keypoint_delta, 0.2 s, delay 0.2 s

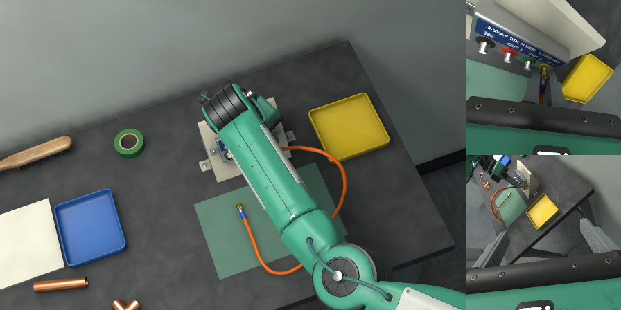R 316 1115 928, -78 61 -14, 12 38 92, 110. L -68 1312 766, 27 94 22, 71 -35 60, 11. Camera 1385, -9 87 49, 99 11 0

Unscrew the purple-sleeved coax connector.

R500500500500500501500500501 L501499501508496508489505492
